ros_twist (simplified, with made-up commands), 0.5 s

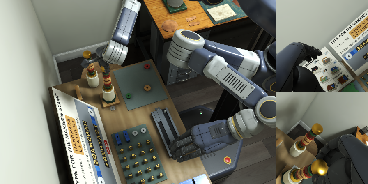R 547 -165 1083, 0 0 -100, 7 -100 0, 29, tips 15 23 124, 23 66 125, 6 67 125, -10 43 56, -22 42 51. L 421 320 1260, 25 -4 -97, -95 16 -26, 96, tips 15 12 123, 21 -106 124, 4 -106 125, -13 -107 122, -28 -104 102. Base. Camera 669 549 2022, -19 -50 -85, -94 35 0

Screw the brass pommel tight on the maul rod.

right_twist: {linear: {x: 0.001, y: -0.001, z: 0.000}, angular: {x: 0.00, y: 0.00, z: 0.00}}
right_gripper: {position: 0.035}
right_thumb: {thumb_x: -0.003, thumb_y: -0.030, thumb_z: 0.004}
right_index: {index_x: 0.002, index_y: 0.016, index_z: 0.002}
right_middle: {middle_x: 0.000, middle_y: 0.020, middle_z: 0.004}
right_ring: {ring_x: 0.000, ring_y: 0.000, ring_z: 0.000}
right_little: {little_x: 0.000, little_y: 0.000, little_z: 0.000}
left_twist: {linear: {x: 0.000, y: 0.000, z: 0.000}, angular: {x: 0.00, y: 0.00, z: 0.00}}
left_gripper: {position: 0.096}
left_thumb: {thumb_x: 0.000, thumb_y: 0.000, thumb_z: 0.000}
left_index: {index_x: 0.000, index_y: 0.000, index_z: 0.000}
left_middle: {middle_x: 0.000, middle_y: 0.000, middle_z: 0.000}
left_ring: {ring_x: 0.000, ring_y: 0.000, ring_z: 0.000}
left_little: {little_x: 0.000, little_y: 0.000, little_z: 0.000}
cmd_vel: {linear: {x: 0.000, y: 0.000}, angular: {z: 0.000}}
